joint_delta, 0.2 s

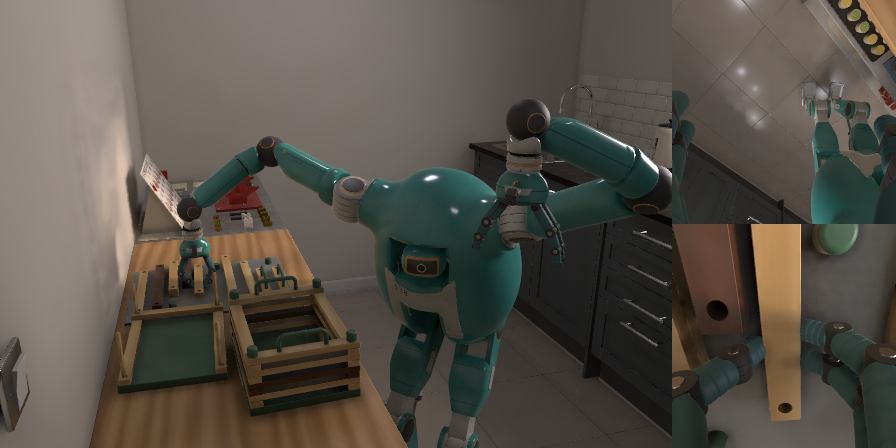R joints 93 125 -110 89 117 -59 -164, 259 -678 830, -2 2 -100, -73 68 3, 20, tips 0 -20 145, 12 17 146, -12 16 146. L joints 140 92 -77 103 -58 115 -41, 399 313 1169, 0 0 -100, 0 -100 0, 126, tips 0 75 145, 12 -74 147, -12 -74 147. Torso joints 410. Base. Camera 1425 591 1552, -80 -52 -31, -54 84 -2

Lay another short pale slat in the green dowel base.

R502521540504490455505485t500529485i500478490m500477490 B500500500
